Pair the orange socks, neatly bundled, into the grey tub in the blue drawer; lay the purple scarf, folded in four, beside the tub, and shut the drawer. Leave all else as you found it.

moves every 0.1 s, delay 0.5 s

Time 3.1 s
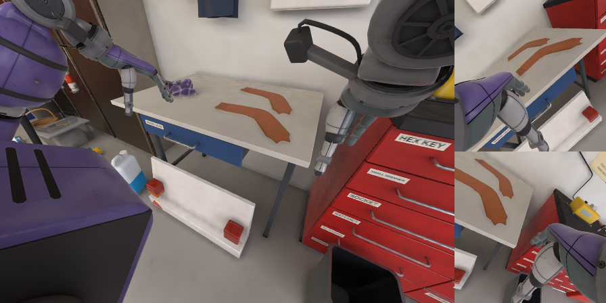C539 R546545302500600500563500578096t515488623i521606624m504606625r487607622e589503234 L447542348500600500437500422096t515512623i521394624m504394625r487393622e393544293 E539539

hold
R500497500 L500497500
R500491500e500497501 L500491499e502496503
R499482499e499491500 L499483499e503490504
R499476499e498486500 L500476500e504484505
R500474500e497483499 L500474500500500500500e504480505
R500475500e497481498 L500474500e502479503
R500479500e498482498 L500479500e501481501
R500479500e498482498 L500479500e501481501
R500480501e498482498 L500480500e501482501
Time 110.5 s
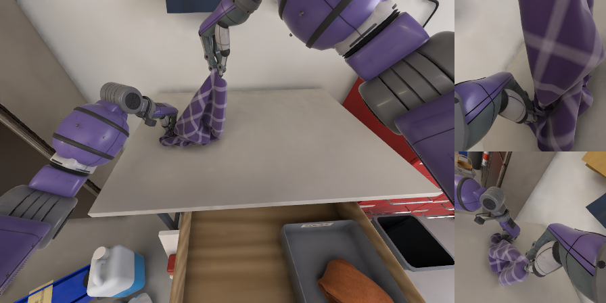C546 R493535352501600500419501559000t513540624i523549625m504548625r488547622e562523298 L445593367489598517447509416000t513464627i522452625m504451627r488453622e412571274 E500546

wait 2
R502499502 L501496500
R505497504 L503486499
R509495505 L506471499e498487507
R511494504 L507463498t504483495i500506498m502504498
R511493505 L507460497t504487497i501504499m502503499
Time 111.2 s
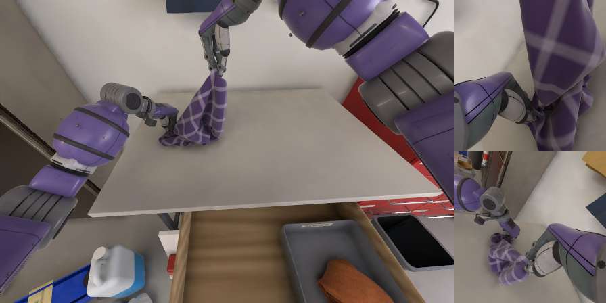C546 R493535352501600500419501559000t513540624i523549625m504548625r488547622e562523298 L445593367489598517447509416000t512463626i520453624m503453626r488453622e412571274 E500546

R510494505 L507463497
R508495505 L506469498
R506496503 L504478499
R503498502 L503488499t503487496
L501495500
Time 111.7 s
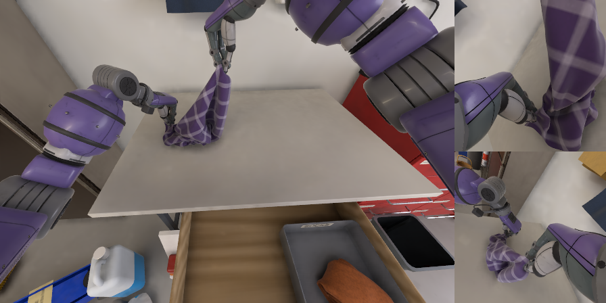C546 R497533354500600500419500559000t513540624i523549625m504548625r488547622e563522297 L448581366489598517447509416000t512463626i520452625m503452626r488453622e411567277 E500546

R500500500
hold
hold
hold
hold
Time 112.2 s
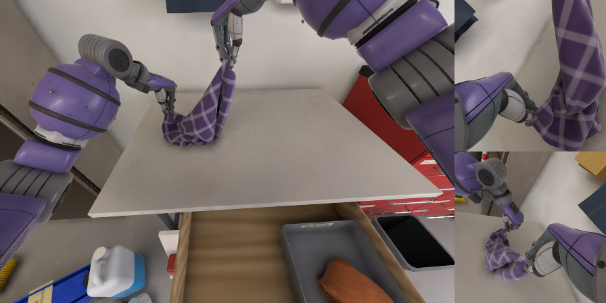C546 R500531355500600500419501559000t513540624i523549625m504548625r488547622e563520297 L450569365489598517447509416000t513463626i522452625m504451627r488453622e413561281 E500546

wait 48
R506497503501500502500 L500489500500501498500
R513493506502500503500e511497497 L499477499500503497500
R521489508503500504500 L499464499501505495500
R526486510504500505500 L499456499501506494500
R529485512504500505500 L499450499500507494500
R530485513504500505500 L498447500500508494500
R531484513504500506500 L498446500501508493500
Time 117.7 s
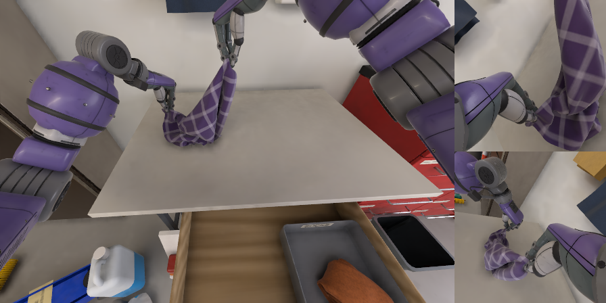C546 R501530356499600501419499559000t513540624i523549625m504548625r488547622e564520297 L450567365491598517446510416000t513463626i522452625m504452627r488453622e413561281 E500546

R530484513504500506500 L498448499501507493500
R530483513505500506500 L498447499501508493500
R528481512505500506500 L498449500501508493500
R526476512506500507500 L496447501503507492500
R523471511507500509500 L494448502505504491500
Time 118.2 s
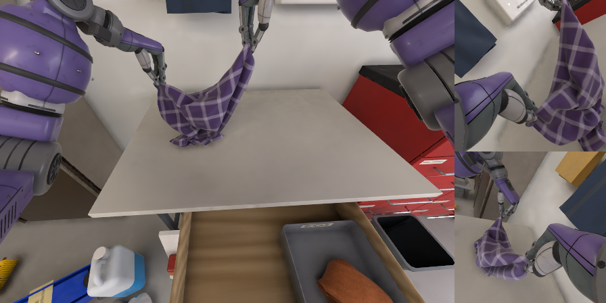C546 R515523362490599507420488559000t513540624i523549625m504548625r488547622e571519295 L450543365504598518438516424000t513463626i522452625m504452627r488453622e414549286 E500546

R520464511509501511500 L490448504508502490500
R517460510509501513500 L489450506511501489500
R514458508509500513500 L488454506512500488500
R512459508509500512500 L488458506511499488500
R508467506508500510500 L490467505509499491500
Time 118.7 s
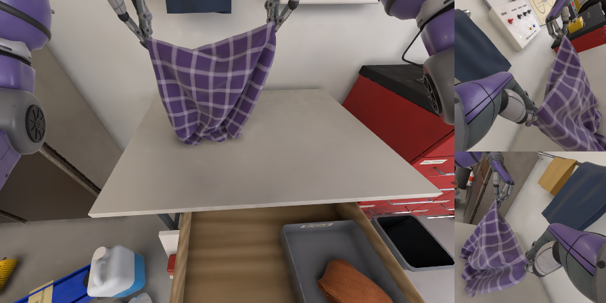C546 R529512369478596516422473557000t513540624i523549625m504548625r488547622e575516293 L449516365519596520431528433000t513463626i522452625m504452627r488453622e418531291 E500546

R506476505506500507500 L492476504507500494500t503486496
R504489503503500503500 L496488502504500497500t503485495i499507497m500505497
R502495501 L498496501t503483495
Lt503482494i498509497
R501500500500501500500 Lt503481494m501506497
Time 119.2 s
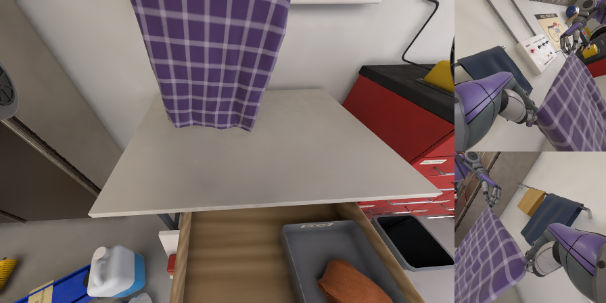C546 R536491374458585530431448551000t513541624i523550625m504548625r488547622e573508291 L444491369538585536439552441000t513463626i522452625m504452627r488453622e419517290 E500546

Lt503480493i498510496
R501501500500500500500
hold
hold
hold
